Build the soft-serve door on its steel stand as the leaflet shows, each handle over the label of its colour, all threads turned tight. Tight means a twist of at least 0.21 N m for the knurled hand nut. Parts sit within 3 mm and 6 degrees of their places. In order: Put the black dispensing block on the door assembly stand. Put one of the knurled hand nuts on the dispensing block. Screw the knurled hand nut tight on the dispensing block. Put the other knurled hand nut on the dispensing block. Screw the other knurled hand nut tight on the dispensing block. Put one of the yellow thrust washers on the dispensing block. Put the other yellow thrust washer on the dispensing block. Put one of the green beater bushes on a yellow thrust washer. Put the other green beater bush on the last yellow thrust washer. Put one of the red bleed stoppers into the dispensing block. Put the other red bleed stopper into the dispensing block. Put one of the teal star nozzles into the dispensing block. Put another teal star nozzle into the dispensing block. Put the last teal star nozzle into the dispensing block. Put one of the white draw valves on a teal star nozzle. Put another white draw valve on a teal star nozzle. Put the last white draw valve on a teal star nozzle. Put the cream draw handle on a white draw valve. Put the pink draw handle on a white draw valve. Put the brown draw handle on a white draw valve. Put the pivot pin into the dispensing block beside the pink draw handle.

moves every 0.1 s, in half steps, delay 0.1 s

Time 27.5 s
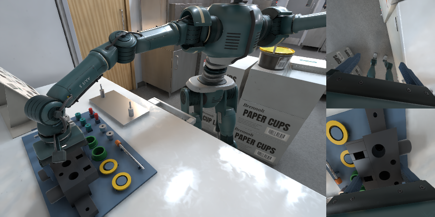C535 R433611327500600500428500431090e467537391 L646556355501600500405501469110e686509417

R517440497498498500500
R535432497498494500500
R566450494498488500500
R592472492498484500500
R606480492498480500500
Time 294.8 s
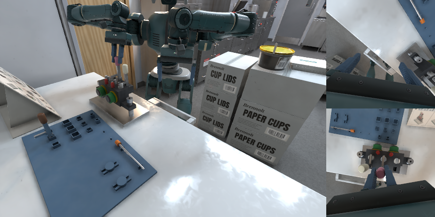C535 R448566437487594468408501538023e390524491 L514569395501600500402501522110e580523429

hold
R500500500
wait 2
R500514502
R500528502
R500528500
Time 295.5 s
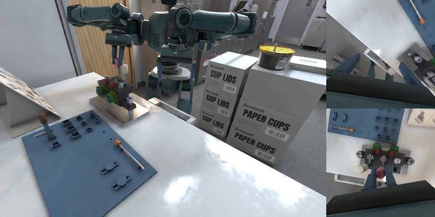C535 R448568437487594468408500538023e389525491 L514569395501600500402501522110e580523429

R500516500
R500506500
R500502500
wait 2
R500504500500500500510
R500504500500500500507
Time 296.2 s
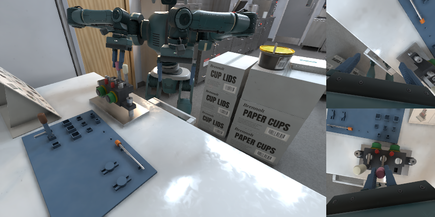C535 R448571437487594468408500538023e389526491 L514569395501600500402501522110e580523429

R500502500
hold
hold
hold
R503476509
R504452513
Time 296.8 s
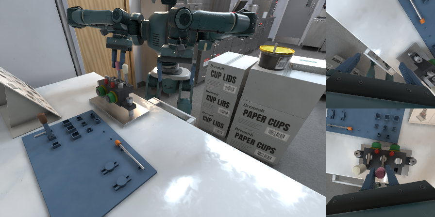C535 R448572437487594468408500538030e389527491 L514569395501600500402501522110e580523429

R490450496
R472464473498502502500
R450490448e496498510
R437512427495502503500
R430522418495502503500
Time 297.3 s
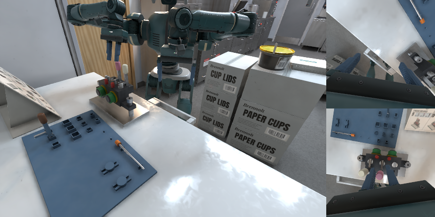C535 R442562433486594467408500539030e389524493 L514569395501600500402501522110e580523429

R430524418495502503500
R430524418493502503500
R430524418493502503500
R428524416493502503500
R430524416
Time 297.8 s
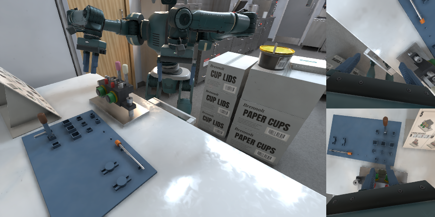C535 R422568410483592464409500541030e389529490 L514569395501600500402501522110e580523429

R432524418495502503500
R430522416493502503500e522506465
R432522416493502503500
R432524418493502503504
R437538425493502503500
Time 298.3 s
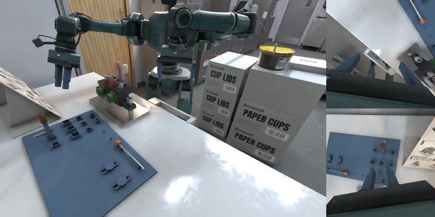C535 R403574387481590461410500543030e394532481 L514569395501600500402501522110e580523429

R449548437493502503500
R469550463
R490542484
R499522496
R500508498498500502503
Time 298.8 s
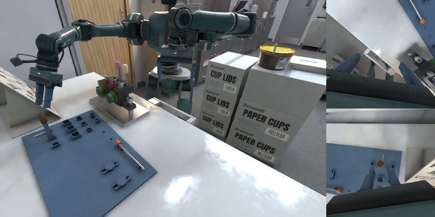C535 R392586374479588458410500544034e401539472 L514569395501600500402501522110e580523429

hold
R502500500
hold
hold
hold
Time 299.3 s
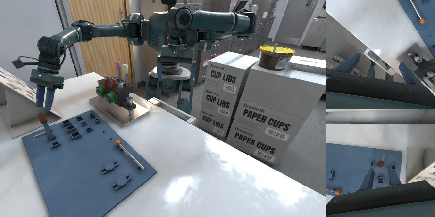C535 R392587374479588457410500544037e400539472 L514569395501600500402501522110e580523429

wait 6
R495516493502500498500
R490534486
R489542480500500498500
R489542480
R494532485
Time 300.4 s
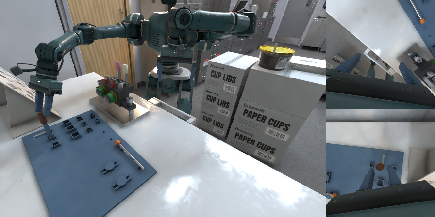C535 R390592371480589458410500544037e403542469 L514569395501600500402501522110e580523429

R496520489
R497510495
hold
hold
R500498500500500500463
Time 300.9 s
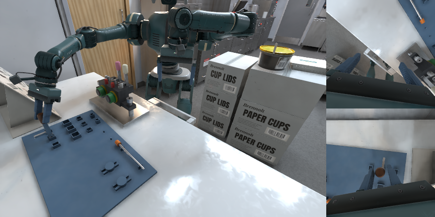C535 R389598369480589458410501544037e407545467 L514569395501600500402501522110e580523429

hold
hold
hold
hold
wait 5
R502478498
